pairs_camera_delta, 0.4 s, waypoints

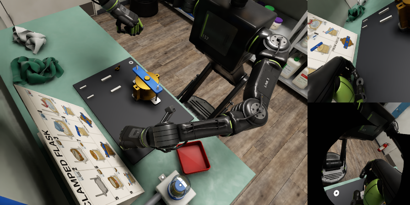R -104 -293 858, -6 56 82, 99 10 0, 19, tips 16 23 106, 17 70 108, 7 44 74, -10 40 66, -22 39 60. L -76 148 727, -10 56 82, 92 38 -15, 7, tips 18 -30 107, 18 -61 109, 7 -45 63, -10 -42 56, -22 -42 52. Base. Camera 1618, 7 -57 -82

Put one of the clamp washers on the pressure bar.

R: position x=+0 y=+0 z=+0 grip=-1 thumb thumb_x=+0 thumb_y=+0 thumb_z=+0 index index_x=-1 index_y=+0 index_z=+0 middle middle_x=+0 middle_y=+0 middle_z=-1 ring ring_x=+0 ring_y=+0 ring_z=+0 little little_x=+0 little_y=+0 little_z=-1 | L: position x=+35 y=-91 z=+8 rotation rx=-0.5 ry=+7.1 rz=+9.7 grip=-7 thumb thumb_x=-1 thumb_y=-5 thumb_z=-4 index index_x=+1 index_y=+7 index_z=-3 middle middle_x=+0 middle_y=+0 middle_z=+0 ring ring_x=+0 ring_y=-1 ring_z=+0 little little_x=+1 little_y=+1 little_z=+0 | base forward=+0 left=+0 turn_left=+0.0
